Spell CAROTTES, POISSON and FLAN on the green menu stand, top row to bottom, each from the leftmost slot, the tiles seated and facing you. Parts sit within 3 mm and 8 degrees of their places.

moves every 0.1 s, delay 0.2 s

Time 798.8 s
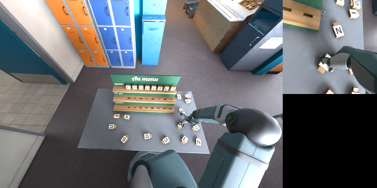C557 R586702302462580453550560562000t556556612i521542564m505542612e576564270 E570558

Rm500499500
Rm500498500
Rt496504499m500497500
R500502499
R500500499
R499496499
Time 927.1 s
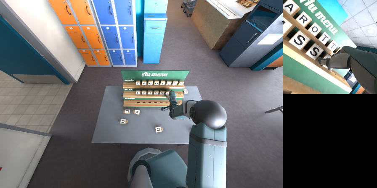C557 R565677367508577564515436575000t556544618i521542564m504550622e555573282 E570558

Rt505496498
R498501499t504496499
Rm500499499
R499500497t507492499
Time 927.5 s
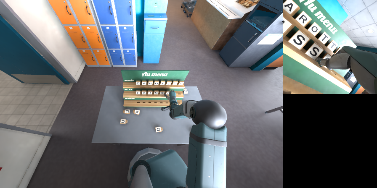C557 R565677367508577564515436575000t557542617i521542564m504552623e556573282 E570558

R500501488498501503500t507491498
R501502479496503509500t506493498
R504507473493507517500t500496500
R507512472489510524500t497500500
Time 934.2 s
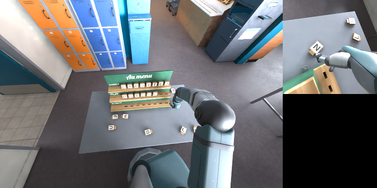C557 R570690351469580551542560432000t569546610i521542564m505542611e559570279 E570558

R525512506
R519516504501499500500
R510518502
R504516501
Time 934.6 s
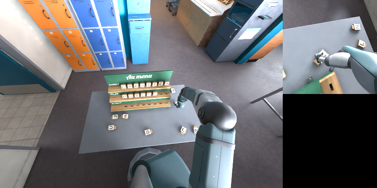C557 R580694354468580550543560432000t569546610i521542564m505542611e565576281 E570558

R501513500500500500500
R500509500
R501506500
R502504501
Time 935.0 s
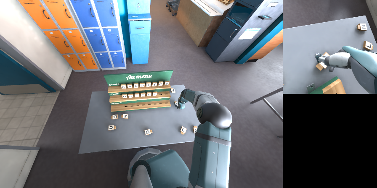C557 R583700354467580550543560433000t569547610i521542564m505542611e566581283 E570558

R502503501
R502502501500501500500
R501502500
R500502500m500500501
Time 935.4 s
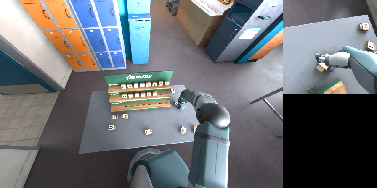C557 R583702354467580551543560433000t569547610i521542564m505542611e566582283 E570558

R500502500m500500501
Ri499500500
Rm500501502
Ri499501500m500502503
Rm501504503
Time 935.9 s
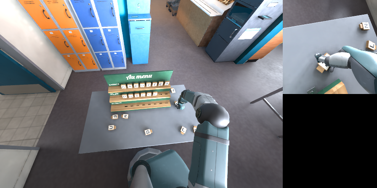C557 R583702355468580551542560432000t569547610i520542563m505540611e567583284 E570558

Rt491507502i500501500m500504502
Rt491508501i501500500m500503501
Rt491508501m500503501
Rt491508500
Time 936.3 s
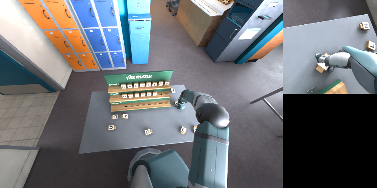C557 R584702355468580551542560432000t564550611i520543563m505540611e567583284 E570558

Rt491507500m500504502
Rt491508499
Rt491508499m500503502
Rt492508499m500502502
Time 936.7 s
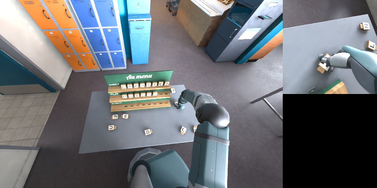C557 R584702355468580551543560433000t556556612i521543563m505542612e567582283 E570558

Rm500500501
Rt494506499m500499501
Rm500499500
hold
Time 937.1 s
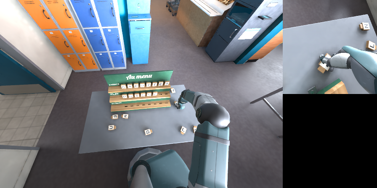C557 R584702355468580551543560433000t555557613i521543563m505542613e567582283 E570558

hold
R499501499
R499498499t496504499
R499494500
R500489500
R500486500
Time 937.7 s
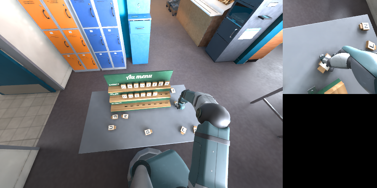C557 R583701354468580551543560432000t555557612i521543563m505543613e566581283 E570558

R500486500
R500492500
R500497500
hold
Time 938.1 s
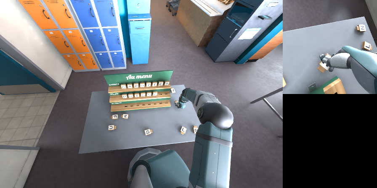C557 R583696355468580551543560432000t556557612i521543563m505543613e566578282 E570558

hold
Rt492506499m500505504
Rt492507498
Rt492508498m500505503
Rt492507498m500504503
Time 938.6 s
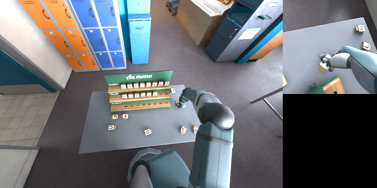C557 R583696355468580551543560432000t555558612i521543563m505546616e566578282 E570558

Rm500501502
Rt494505499m500497500
hold
hold
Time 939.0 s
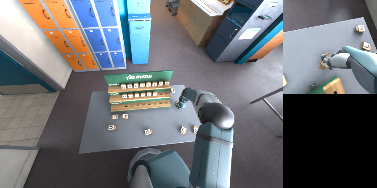C557 R583696355468580551543560432000t553561611i521543563m504553621e566578282 E570558

hold
R500491499501497500500
R500483499503493499500
R499477498507487497500
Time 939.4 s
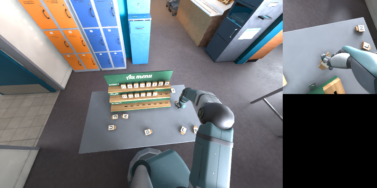C557 R583696354468580551543560432000t553561611i521543563m504551620e566577281 E570558

R498476497510481496500
R496476497513475493500
R494477497514472491500
R492479498514470489500
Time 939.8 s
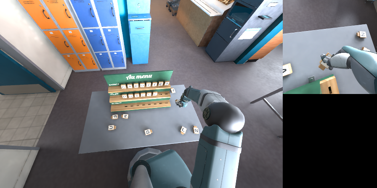C557 R582686354460576551559564451000t553561611i521543563m504551620e565566276 E570558

R491480500514470487500
R489482501513470485500
R487483501513471484500
R485484501513471482500
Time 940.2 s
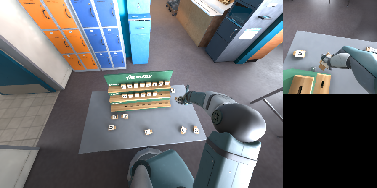C557 R579677353451573547582558495000t553561611i521543563m504551620e562557270 E570558

R484484502512472481500
R482485502512472480500
R481486503512473479500
R479487502512474478500
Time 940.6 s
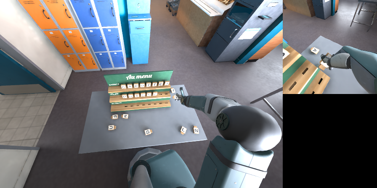C557 R573671354453579540587532539000t553561611i521543563m504551620e559552266 E570558

R478487502512475477500
R476489502512476476500
R475491503512477475500
R474493503513478474500
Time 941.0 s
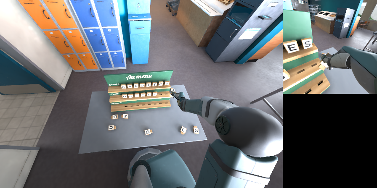C557 R565665355466586539570495571000t553561611i521543563m504551620e555550264 E570558

R473495504513479474500
R474498506513481475500
R476502507511484477500
R481507510509489483500
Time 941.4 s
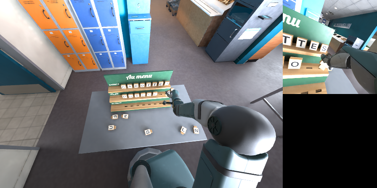C557 R556663357486587547537460584000t553561611i521543563m504551620e551551267 E570558

R486510511506493490500
R493508507503497495500
hold
R499500500
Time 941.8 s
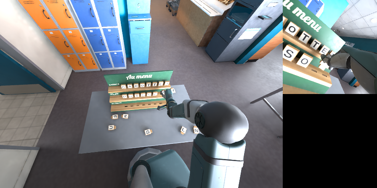C557 R550665361498583555514446583000t553561611i521543563m504551620e548557272 E570558

hold
R499500500500500500500
hold
hold
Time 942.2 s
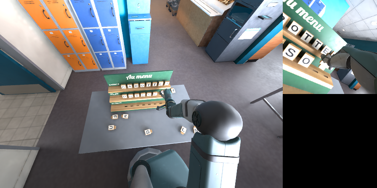C557 R549666361498583556513445583000t553561611i521543563m504551620e548557272 E570558

hold
R500498500
R500496500
R500493500
R500492500
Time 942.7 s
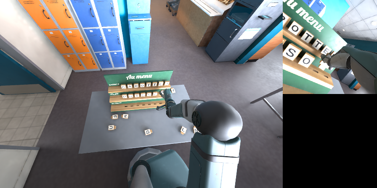C557 R549665361498583556513445583000t553561611i521543563m504551620e548557272 E570558

R500490500
R501489498
R501491490498500500500
R501495480495500500500
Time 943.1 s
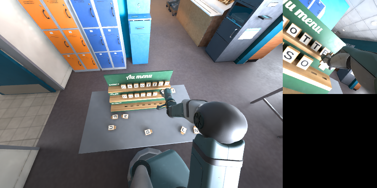C557 R549662361498583556513445583000t553561611i521543563m504551620e548554269 E570558

R500501471489500500500
R499507466481499499500
R498514466475498499500
R497519468472498499500
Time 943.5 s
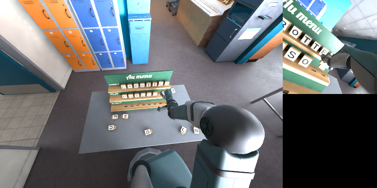C557 R549661352498589546513455588000t553561611i521543563m504551620e548547263 E570558

R497522471471497499500
R497523473470497499500
R497525473470496499500
R496526473470496500500
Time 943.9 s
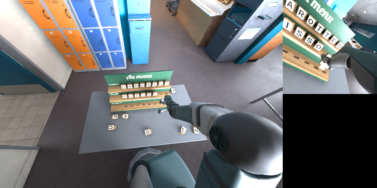C557 R548671336499600503508497600000t553561611i521543563m504551620e547544259 E570558

R496528474470496500500
R496530475471496500500
R497531477474496501500
R497531480477497501500
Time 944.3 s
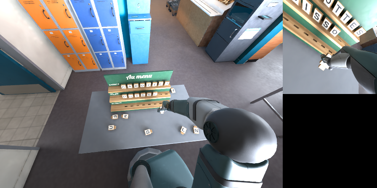C557 R547681325500594466503534594000t553561611i521543563m504551620e547550266 E570558

R498528487484498501500
R499524493491499500500
R500518497
R500512498
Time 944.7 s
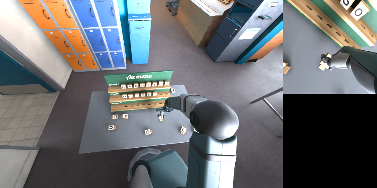C557 R545693316501581441499559581000t553561611i521543563m504551620e547561275 E570558

R500508500
R500506500500500500500
R500505500
R500503500
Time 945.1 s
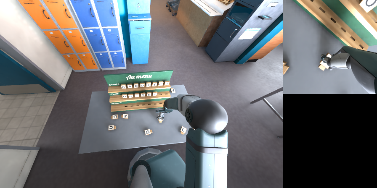C557 R545698316501580440499560580000t553561611i521543563m504551620e547564278 E570558

hold
hold
Rt506490503m500497500
Rm500498500
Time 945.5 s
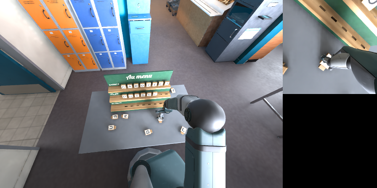C557 R545699316501580440499560580000t553561611i521543563m504551620e547565278 E570558

Rt504489504
Rt503491503
Rt501496501
Rt501496501
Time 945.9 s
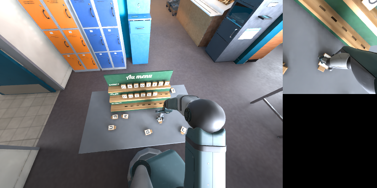C557 R545699316501580440499560580000t558550614i521543563m504549620e547565278 E570558

Rt501496501
hold
Rt501497500
Rt501498500
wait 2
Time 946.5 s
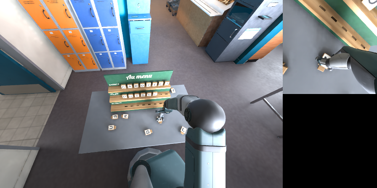C557 R545699316501580440499560580000t561543616i521543563m504549620e547565278 E570558

R501491505t504504497
R503483511t504504497
R504480520
R505483527t503501497
R505487526t504501497
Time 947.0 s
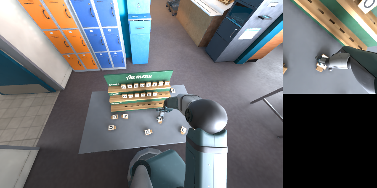C557 R546695319501580440499560580000t565545613i521543563m504549620e547563277 E570558

R505490520t503502497
R503494511t501503498
hold
hold
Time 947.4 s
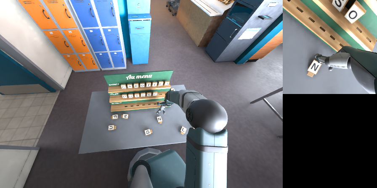C557 R548689329501580440499560580000t568547610i521543563m504549620e548565278 E570558

Rt499501499
hold
Rt499501499
Rt499502499m501494494
Rt499502499
Rt499502499m500495495
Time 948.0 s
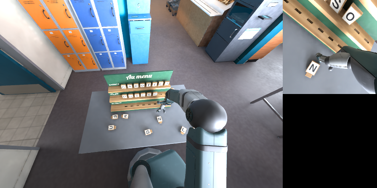C557 R548689329501580440499560580000t567550608i521543563m504548619e548565278 E570558

Rt499503499m500497497
Rt499503499
Rt499503499
hold
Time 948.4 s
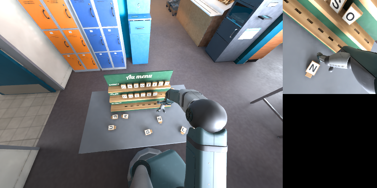C557 R548689329501580440499560580000t566554607i521543563m505541612e548565278 E570558

hold
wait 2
R498501492500496500500t501497501
R496503484500493500500
R495505478500491500500
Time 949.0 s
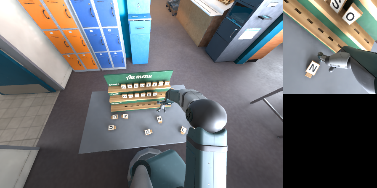C557 R548689329501580440499560580000t565556606i521543563m505541612e548564278 E570558

R495507477500490500500t501498500
R495512480500492500500
R496516485500494500500
R498518491
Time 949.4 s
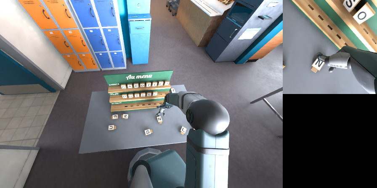C557 R546692320509580440488560579000t566552607i521543563m505541612e546562276 E570558

R500517497
R500513500
R500509500
R499506500500499500500
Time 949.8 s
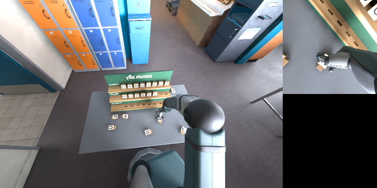C557 R546699317511580441485560578000t567552607i521543563m505541612e546566279 E570558

R498504499
R497503499
R497502499
R499502500
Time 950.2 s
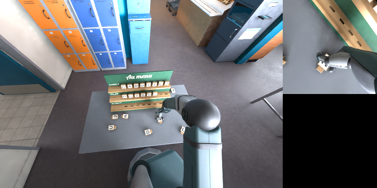C557 R545701317512580441484561578000t567552607i521543563m505541612e546567280 E570558

R500502500
hold
R500500499500499500500m500502500
Rm499503501
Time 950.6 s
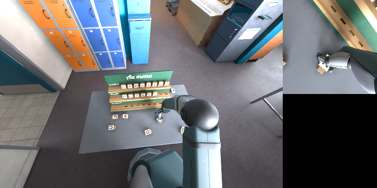C557 R545702317512580441484560578000t567552607i521543563m506540611e546568280 E570558

R500500500500500500500m499503501
Rm499503502
R500501500m499503503
hold
hold
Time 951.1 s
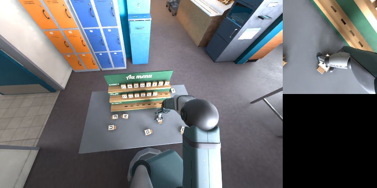C557 R545702317512580441484560578000t567552607i521543563m505541612e545568280 E570558

Rt491507501
Rm499502502
Rt491507501
Rt492507500
Rt492507500
Rt492508499
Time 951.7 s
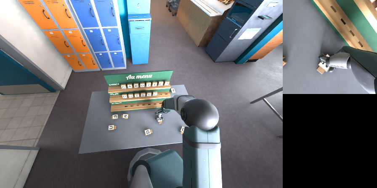C557 R545702317512580441484560578000t558558608i521543563m505541612e545568280 E570558

Rt492507499m500501500
Rt494505499m500499499
Rt495505499m501497497
Rm500496497
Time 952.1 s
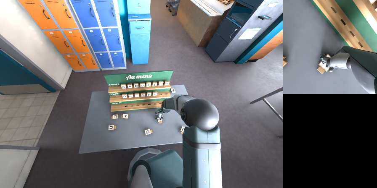C557 R544702317512580441484560578000t555560610i521543563m505543613e545567280 E570558

Rm500499499
Rm500501501
Rt496504499
hold
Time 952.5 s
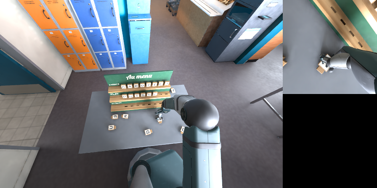C557 R545702318512580441484560578000t556559610i521543563m505541611e545567280 E570558

R501501499
R501498500
R501493500t497503500
R500489500t498501500
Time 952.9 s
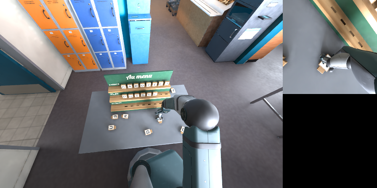C557 R545701317512580441484560578000t555560609i521543563m505542612e546567280 E570558

R500486499t498500501
R500487500
R500492500
hold
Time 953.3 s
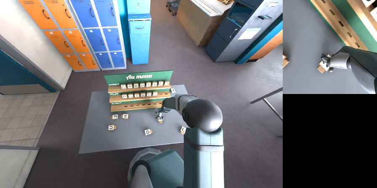C557 R545697317512580441484560578000t554562609i521543563m505542612e545564277 E570558

Rt499500500
hold
Rt493503500m499504503
Rt493504500
